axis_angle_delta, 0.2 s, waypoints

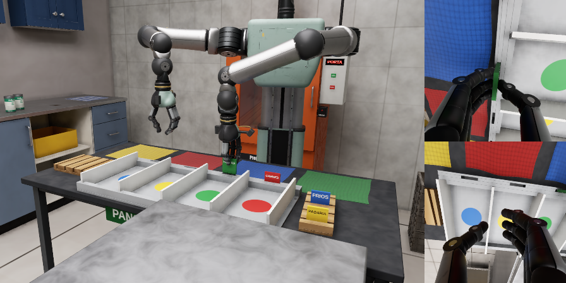R 398 -422 191, 0 0 -100, 1 100 0, 24, tips 0 -22 145, 23 20 147, 0 20 146, -23 20 147. L 378 -169 82, -10 3 -99, 97 -22 -11, 1, tips 0 11 144, 23 -8 147, 0 -8 147, -23 -8 146. Base. Camera 1557 53 460, -94 -23 -25, -24 97 1

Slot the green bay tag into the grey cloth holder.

right position: 0.0 0.0 0.0; gripper: 2.4; thumb: 0.0 0.0 0.0; index: 0.0 0.0 0.0; middle: 0.0 0.0 0.0; ring: 0.0 0.0 0.0
left position: 0.0 0.0 -0.4; gripper: 0.0; thumb: 0.0 -3.1 -1.9; index: 0.0 1.8 -0.9; middle: 0.0 1.8 -0.9; ring: 0.0 1.6 -0.8
base: 0.0 0.0 0.0
